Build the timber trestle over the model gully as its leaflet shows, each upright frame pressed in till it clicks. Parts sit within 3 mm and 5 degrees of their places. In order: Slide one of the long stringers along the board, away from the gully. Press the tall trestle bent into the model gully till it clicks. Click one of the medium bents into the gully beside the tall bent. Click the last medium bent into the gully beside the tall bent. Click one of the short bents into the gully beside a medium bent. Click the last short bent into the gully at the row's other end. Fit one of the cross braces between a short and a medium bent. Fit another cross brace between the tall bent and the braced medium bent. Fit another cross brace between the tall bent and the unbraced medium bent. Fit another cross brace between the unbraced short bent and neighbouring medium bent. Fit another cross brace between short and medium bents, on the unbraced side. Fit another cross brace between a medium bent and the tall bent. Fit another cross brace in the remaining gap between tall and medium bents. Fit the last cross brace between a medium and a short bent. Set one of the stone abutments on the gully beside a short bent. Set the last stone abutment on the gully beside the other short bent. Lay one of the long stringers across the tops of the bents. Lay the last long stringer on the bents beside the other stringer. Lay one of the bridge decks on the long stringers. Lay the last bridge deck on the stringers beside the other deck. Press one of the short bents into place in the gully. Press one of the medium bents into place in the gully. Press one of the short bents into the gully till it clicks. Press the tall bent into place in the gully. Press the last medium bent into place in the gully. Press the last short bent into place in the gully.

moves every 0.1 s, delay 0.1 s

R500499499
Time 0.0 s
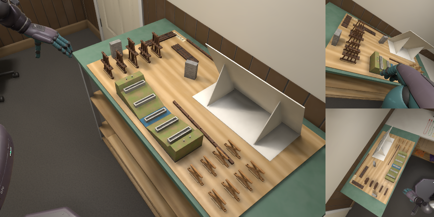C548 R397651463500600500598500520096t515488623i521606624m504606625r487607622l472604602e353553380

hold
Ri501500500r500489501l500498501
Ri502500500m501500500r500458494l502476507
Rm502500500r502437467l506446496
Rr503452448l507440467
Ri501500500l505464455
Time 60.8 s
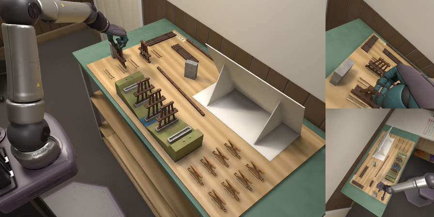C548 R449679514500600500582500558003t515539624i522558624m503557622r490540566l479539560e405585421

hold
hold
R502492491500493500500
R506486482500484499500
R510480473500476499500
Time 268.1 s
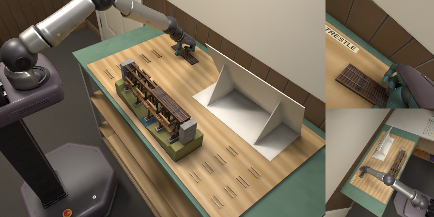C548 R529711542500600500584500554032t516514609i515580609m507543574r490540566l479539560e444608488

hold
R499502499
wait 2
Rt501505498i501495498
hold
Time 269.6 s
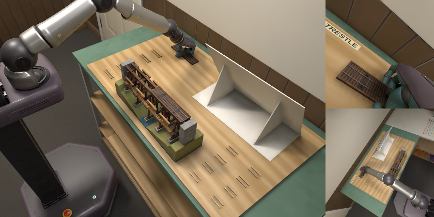C548 R529713542500600500584500554024t516520607i516574607m507543571r490540563l479539557e445610488

R500482500m500500497r500500497l500500498
R500480499e494490502
R499481499m500500497r500501497l500501498
R499482499
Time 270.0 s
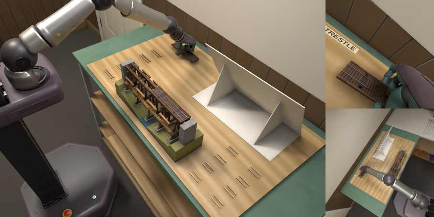C548 R530710542500600500584500554024t516520606i516574607m507544567r490540559l479540554e444608488

hold
R499493500m500501498r499501499l500501498
hold
hold
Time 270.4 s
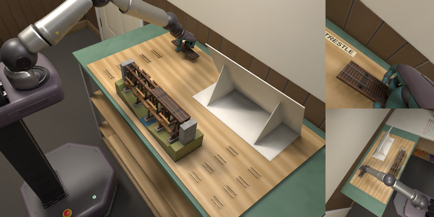C548 R529705542500600500584500554024t516520606i516574607m507544564r490541557l479541552e443605488

R500498499m500501499r500502499
hold
hold
R497489495
R494479489
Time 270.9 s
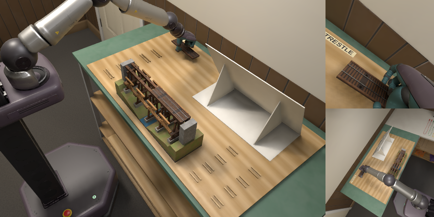C548 R529705542500600500584500554025t516520606i516574607m507545562r490543556l478541551e442605488

R487469476
R479465462
R474465452500499500500
R470466446
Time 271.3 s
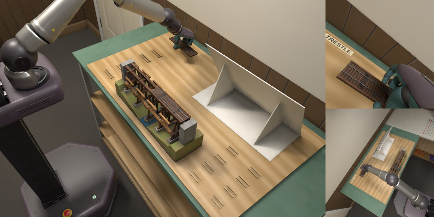C548 R525695534501600500584499554025t516520606i516574607m507545562r490543556l478541551e440595483

R469468444499499500500
R468469443499499500500
R467471443499499500500
R467473442499499500500
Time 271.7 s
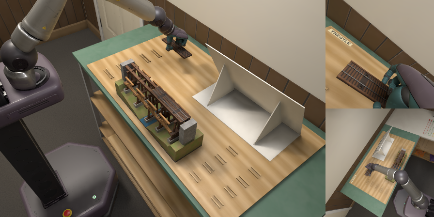C548 R515685516501600500583499555025t516520606i516574607m507545562r490543556l478541551e433579469

R467474441499499500500
R467476441499499500500
R466477440499499500500
R466479440499499500500
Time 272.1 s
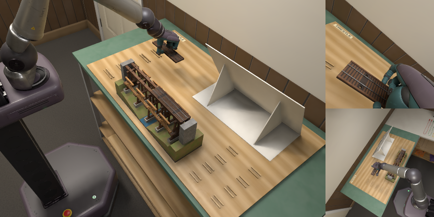C548 R505677497502600499583499556025t516520606i516574607m507545562r490543556l478541551e424568453

R466481439499499500500
R466484439
R466486439499499500500
R466487439499499501500
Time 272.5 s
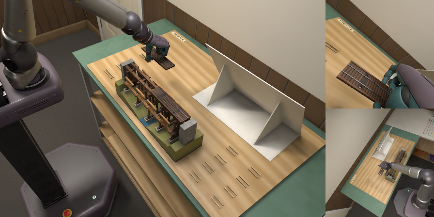C548 R494671478503600498582499557025t516520606i516574607m507545562r490543556l478541551e412561437

R466488440499498501500
R468491444
R474499455499499500500
R482506469
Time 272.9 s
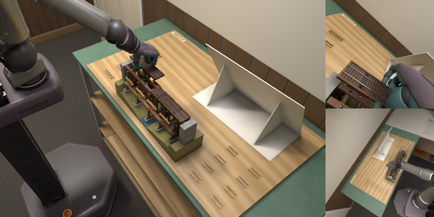C548 R483667459502600497581500558025t516520606i516574607m507545562r490543556l478541551e399557426

R490507483
hold
R498502497
hold
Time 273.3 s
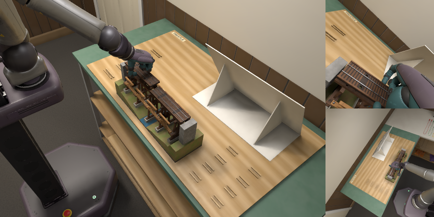C548 R480669453503600497581500558025t516520606i516574607m507545562r490543556l478541551e395557422

hold
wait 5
R499501500
R498502499
R498504499500500501500
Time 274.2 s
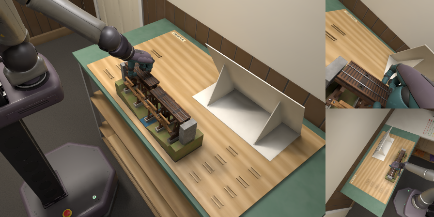C548 R480669453502600496581500558025t516520606i516574607m507545562r490543556l478541551e395557422

R498505499
R499505500
R499505500
R500505500501500501500
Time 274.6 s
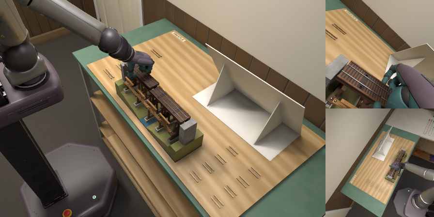C548 R479671453502600496582501558025t516520606i516574607m507545562r490543556l478541551e396558421

R500505500502500501500
R500504500503500502500
R500503499503500502500
R499502499
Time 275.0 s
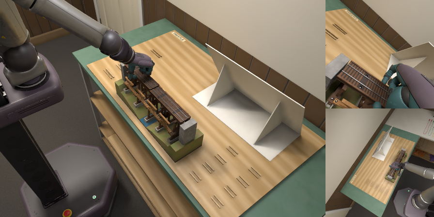C548 R479673453501600498581501558025t516520606i516574607m507545562r490543556l478541551e398559419

hold
R499500500
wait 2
Rt500504499i501496499
Rt500501500i500499500
Rt499498501i500502500
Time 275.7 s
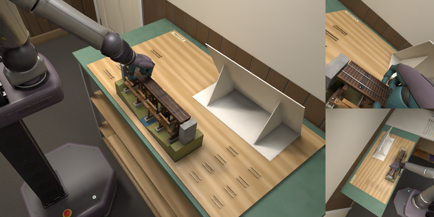C548 R479673453499600500581501558025t516520606i516574607m507545562r490543556l478541551e399560418

Rt499496502i499504501
Rt499496502
Rt500498501i499503501m500500501
Rt500499500m500499505r500500503l501498503
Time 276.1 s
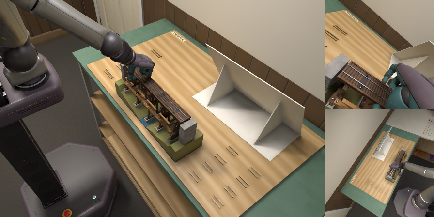C548 R479673453499600500581501558031t516516608i516578608m507545562r490543556l478541551e399560418

Rt500499500i500501501m500499506r500498506l500498505
Rm500500506r500496505l500499504
Rm500500506r500498505l500500502
R499496500m500499505r500499504l500500502e497497506
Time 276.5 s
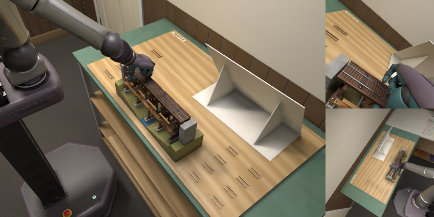C548 R479673453499600500581501558032t516515609i516580609m507544569r490541561l478539555e399560418

R499488500r500501503
R500477500r500500502l501500502
R500467500m500500501
R499465500r500500501l500500502
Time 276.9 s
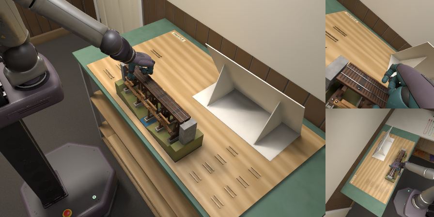C548 R479670453499600500581501558032t516515609i516580609m507543573r490540565l478539557e396558421

R499469500l500500502
R499478500
hold
R500494500
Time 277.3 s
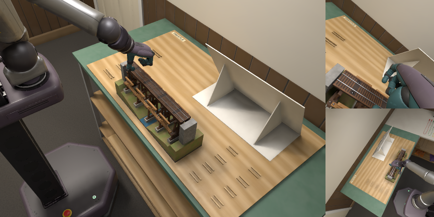C548 R479660453499600500582501558032t516515609i516580609m507544574r490540566l479539559e389555428

hold
hold
hold
hold
Rt514507503i500506502m499500505r500500501
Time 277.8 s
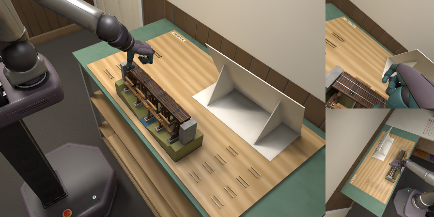C548 R479659453499600500581501558032t516515609i516580609m507544574r490540566l479539560e389555428

R499500499t539525501i501530505m498511532r499500517l500499506
Rt550546490i504546500m497553550r496527548l496508530
Rt538561474i508547489m498597527r493579545l487542543
Rt506562466i508528487m500594491r494597512l480576521
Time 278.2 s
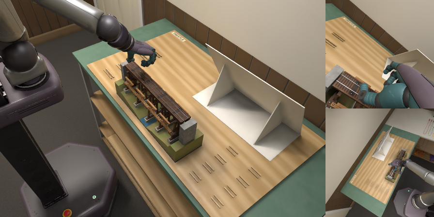C548 R479659453499600500581501558035t564548606i518620613m504576623r488553606l479543582e389555428

Rt490543472i507513490r496572482l483568496
Rt484523485i504507493m501511492r500521489l495534486
Rt491506498i498494506m500492507r500502498l501511491
Rt495488509i491462525m499452521r501476514l502498502
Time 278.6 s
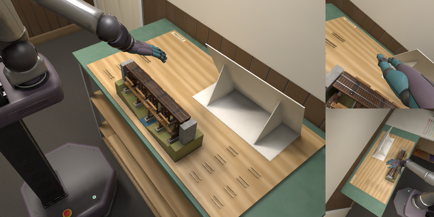C548 R479659453499600500581501558028t560602574i526641599m504648607r483638605l459616591e389555428

Rt490472514i491430528m500411500r504433510l507462514
Rt479460509i496425514m502414465r506410476l515427496
Rt469456498i500447500m503450453r506434451l515433466
Rr503475455l504464461
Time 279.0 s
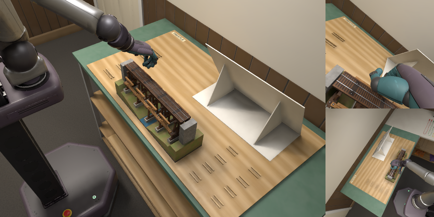C548 R479659453499600500581501558000t541569588i517564628m505550596r488550600l473557596e389555428

Rt486483496i500492498l505493477
Rt494496496i500497499m500499494r500500493l503500494
R500500501t497498497i500498499l501500495
R499500506
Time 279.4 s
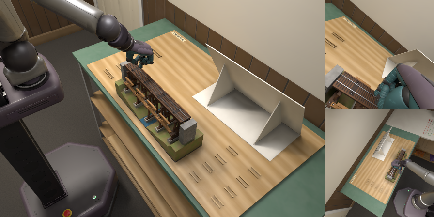C548 R479659453499600500581501558000t522545582i517549625m506544577r490540567l477538563e389555428

R498501512i500498500
R496504523i500497499l501501499
R495508533i500498500
R494513541500501499500i500501500
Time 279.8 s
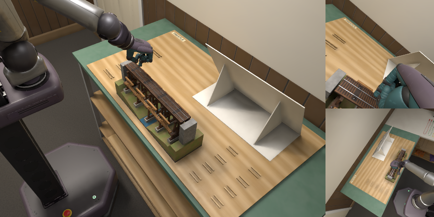C548 R479660457499600500581501558000t521544580i517546624m506543574r490540566l478539559e389555429

R494516542i500501501
R495518533
R496518521i500499500
R498513510i500501500
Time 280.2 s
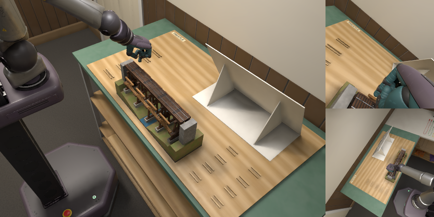C548 R477665470500600500582501557000t521544580i517548624m506543574r490540566l478539559e393555431

Ri500501500
hold
Ri499502501
R499500500i499502501
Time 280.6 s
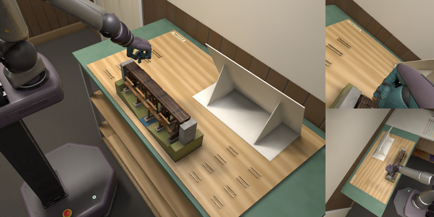C548 R477668471500600500582500557000t521544580i518546624m506543574r490540566l478539559e396556431

hold
R499502499
R498505499
R497508498
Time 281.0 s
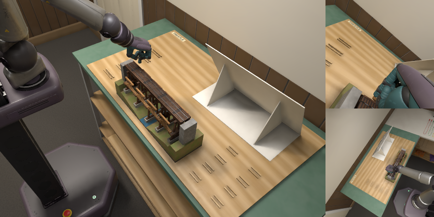C548 R477668471500600500582500557000t521544580i517547624m506543574r490540566l478539559e396556431

R497509498
R497508498
R497507498
R498506498
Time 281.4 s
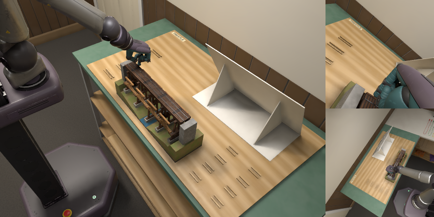C548 R476671471500600500582500557000t521544580i517547624m506543574r490540566l478539559e398557429

R499506498
R499505499
hold
hold
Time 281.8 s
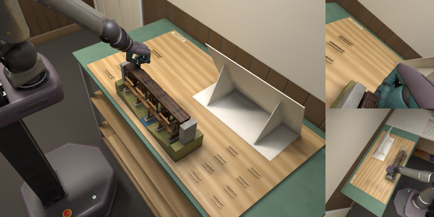C548 R476672471500600500582500557000t521544580i517546624m506543574r490540566l478539559e399557428

Ri500502501
hold
Ri500503501
R499501499
R499497500
R501491499
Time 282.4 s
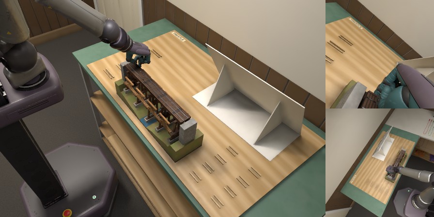C548 R476673471500600500582500557000t521544580i517550625m506543574r490540566l478539559e400557428

R506487495i499499500
R512487488i500498499
R518490479
R521494472
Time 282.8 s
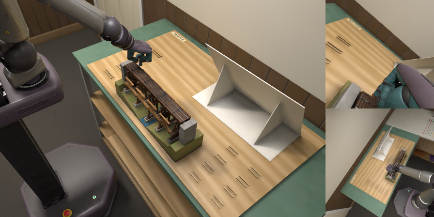C548 R478670470500600500582500557000t521544580i517548624m506543574r490540566l478539559e398557428

R523498468i500502501
R522500467i500502501
R517503472
R512504479
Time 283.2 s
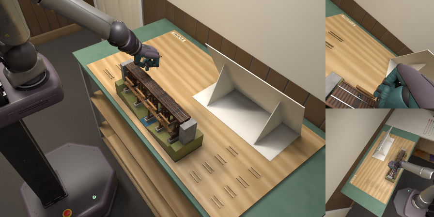C548 R486669459500600500582500557000t521544580i518547624m506543574r490540566l478539559e401558424

R506506487
R501506493
R499506497
R498506498
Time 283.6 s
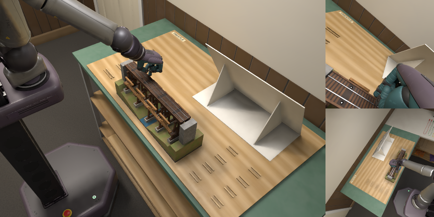C548 R488670455500600500582500557000t521544580i518547624m506543574r490540566l478539559e403560420

R498506499
R498506499
hold
R499503500i499501500
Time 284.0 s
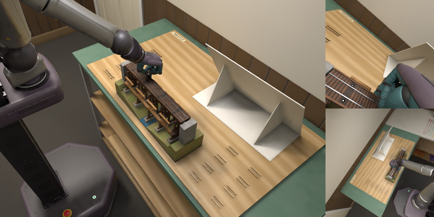C548 R488672454500600500582500557000t521544580i518547624m506543574r490540566l478539559e404561419

hold
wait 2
R498498500
R498496500i499503501
R498495499
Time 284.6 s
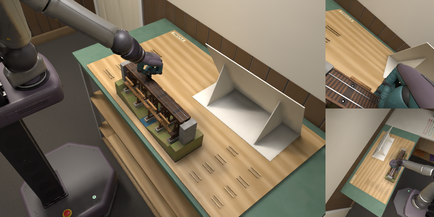C548 R488672454500600500582500557000t521544580i517546624m506543574r490540566l478539559e404561419

R498497499i499503501
Ri500501500
R499501499
R499504499i500499500
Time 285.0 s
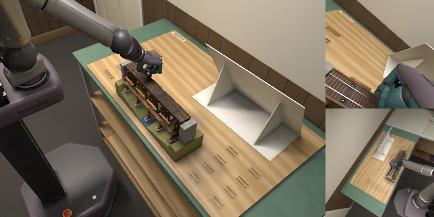C548 R487672454500600500582500557000t521544580i517549625m506543574r490540566l478539559e403561419

R499506500i500498500
Ri500501500
Ri500499500
Ri500502501
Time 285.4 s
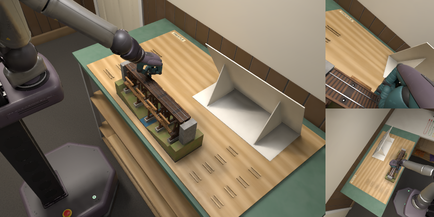C548 R487672454500600500582500557000t521544580i517547624m506543574r490540566l478539559e404561419

hold
hold
R499497500
R499492502
R497489508
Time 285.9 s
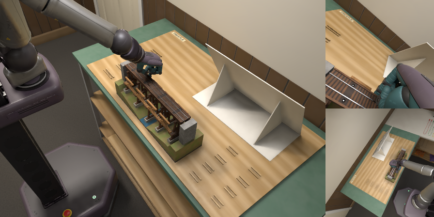C548 R487672454500600500582500557000t521544580i518547624m506543574r490540566l478539559e404561419

R493488515
R486490523
R480493529
R477497532i499500500
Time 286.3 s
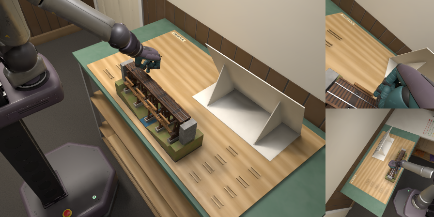C548 R485669459500600500582500557000t521544580i518548624m506543574r490540566l478539559e401559422

R476500532
R480503526
R484504519
R489506510
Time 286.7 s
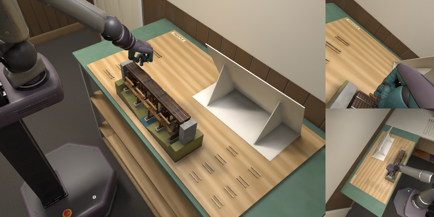C548 R478669469500600500582500557000t521544580i517548624m506543574r490540566l478539559e398557428

R493506503
R496506499
R497506498
R498506498
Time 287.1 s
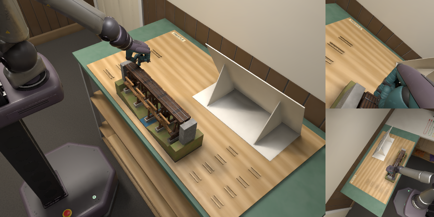C548 R476671471500600500582500557000t521544580i517548624m506543574r490540566l478539559e398557429

R499507499
hold
R499504500i500501500
hold
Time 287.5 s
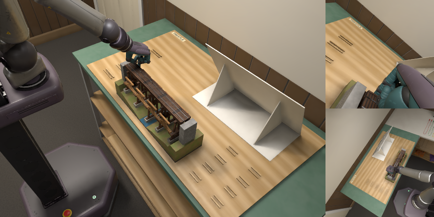C548 R476672471500600500582500557000t521544580i517547624m506543574r490540566l478539559e399557427

hold
hold
R499497500
R500492499
R506489495
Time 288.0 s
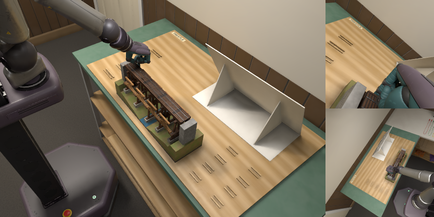C548 R476672471500600500582500557000t521544580i518545624m506543574r490540566l478539559e399557428

R512487488
R521489474i500502501
R528491462
R535495450
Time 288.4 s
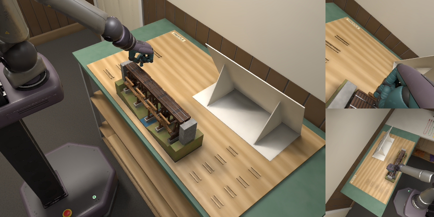C548 R480669466500600500582500557000t521544580i518546624m506543574r490540566l478539559e398557428

R539497444
R540501443
R538503445
R529505456
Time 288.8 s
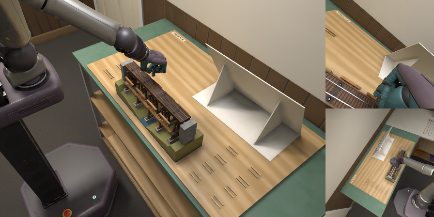C548 R493668449500600500582500557000t521544580i518547624m506543574r490540566l478539559e403561419

R519506469
R508506482
R502506491
R498506496
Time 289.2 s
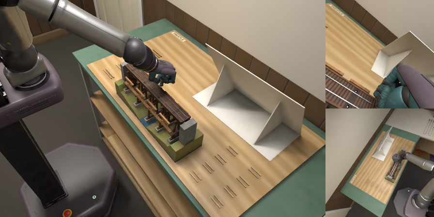C548 R499670439499600500582500557000t521544580i518547624m506543574r490540566l478539559e408565412

R498506498
R498506499
R498507499
R498505500
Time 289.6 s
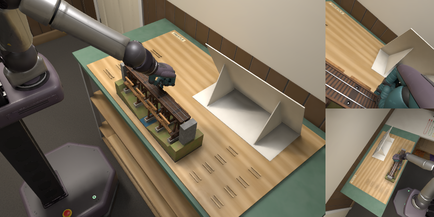C548 R499672438500600500582500557000t521544580i518547624m506543574r490540566l478539559e409566411

Ri499501500
hold
hold
R499497500
R501492500
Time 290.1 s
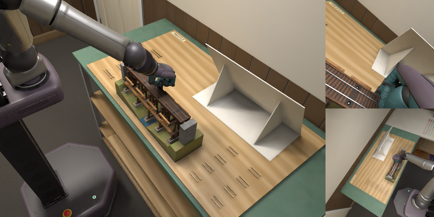C548 R499672438500600500582500557000t521544580i518546624m506543574r490540566l478539559e409566411

R506489495i499503501
R511488489
R517490480i500502501
R520493473
